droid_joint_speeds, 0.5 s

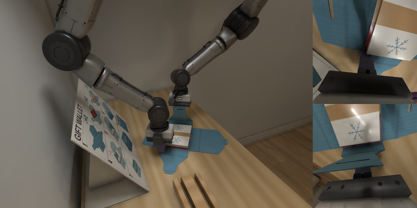R joints 34 -1 -108 64 51 -53 -65, 233 84 44, -17 11 -98, 54 84 0, 0. L joints 20 39 -112 91 7 -48 -110, 93 227 13, 0 0 -100, -53 -84 0, 0. Torso joints 741. Base. Camera -428 372 516, 84 -23 -49, -31 -95 -9

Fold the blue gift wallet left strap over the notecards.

[0.00, 0.02, 0.02, 0.02, 0.07, 0.01, -0.06, 1.00, 0.00, 0.00, 0.00, 0.00, 0.00, 0.00, 0.00, 1.00, 0.000, 0.000, 0.000, 0.000]
